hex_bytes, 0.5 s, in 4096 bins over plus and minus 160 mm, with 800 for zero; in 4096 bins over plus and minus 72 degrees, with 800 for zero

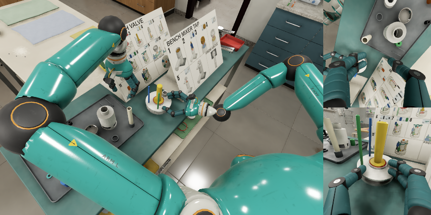R 68 617 488, -89 24 38, 35 -14 92, 50, tips 0 -34 146, 12 33 147, -12 33 147. L -113 488 432, 0 100 0, -96 0 27, 48, tips 0 33 146, 12 -32 146, -12 -32 147. Base. Camera 666, 5 80 59, 100 -6 0

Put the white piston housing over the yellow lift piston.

7807EE81E8008008009A6800800800800800800800800800A91ABD96080D7FC70F9E1800800800800800800800800800800800800
